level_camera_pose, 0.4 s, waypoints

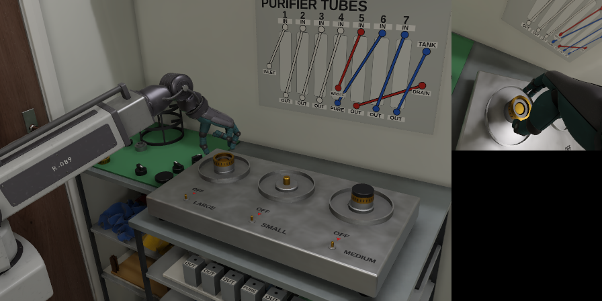R -54 554 1164, -1 100 0, 91 1 41, 60, tips 15 8 123, 25 83 123, 6 83 123, -8 28 65, -17 31 57. Base. Camera 706, -3 44 90, 100 7 0
R487638541499600500591501541060t500500500i500500500m500500500r500500500l500500500 B500500500

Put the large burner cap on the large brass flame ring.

R467639550500600500598500521081t500490499i499511498m500512499r499503511l500500510
